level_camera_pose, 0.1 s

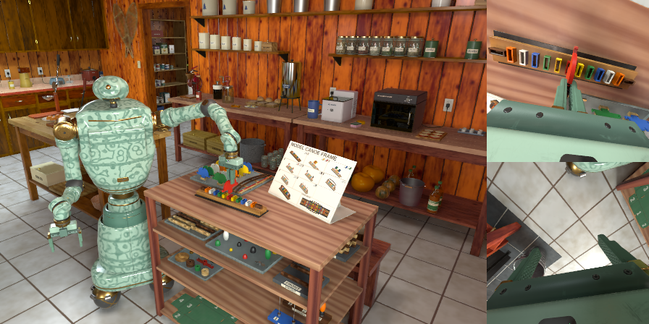R -831 951 1460, 0 100 0, 92 0 39, 110. L -56 652 1556, 0 100 1, -81 0 59, 6. Base. Camera 1569, 0 34 94, 100 0 0
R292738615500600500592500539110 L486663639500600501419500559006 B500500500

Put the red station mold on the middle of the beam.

L486664638500600501419500559000
